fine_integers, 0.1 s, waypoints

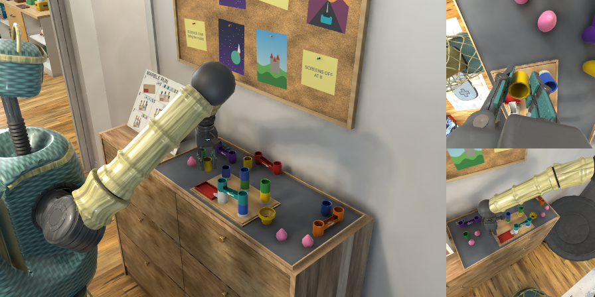R 708 -12 100, 0 0 -100, 87 -49 0, 33. Base. Camera -244 -1204 1026, 57 66 -49, 75 -67 -3
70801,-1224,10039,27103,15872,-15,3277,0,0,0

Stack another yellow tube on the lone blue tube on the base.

75940,-4479,14039,29441,10837,8,0,-4,2,3
